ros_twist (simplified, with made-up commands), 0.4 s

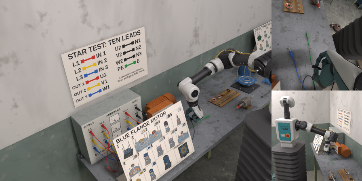R 262 -427 66, 42 -21 -88, -84 29 -47, 0, tips 18 35 106, 21 55 108, 7 45 62, -10 43 56, -22 42 51. Base. Camera 763 639 1004, -15 -84 -52, -97 24 -9

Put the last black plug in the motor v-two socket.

twist: {linear: {x: 0.085, y: -0.011, z: -0.003}, angular: {x: -0.14, y: -0.41, z: 0.55}}
gripper: {position: 0.000}
thumb: {thumb_x: 0.000, thumb_y: 0.000, thumb_z: 0.000}
index: {index_x: 0.000, index_y: 0.000, index_z: 0.000}
middle: {middle_x: 0.000, middle_y: 0.000, middle_z: 0.000}
ring: {ring_x: 0.000, ring_y: 0.000, ring_z: 0.000}
little: {little_x: 0.000, little_y: 0.000, little_z: 0.000}
cmd_vel: {linear: {x: 0.000, y: 0.000}, angular: {z: 0.000}}
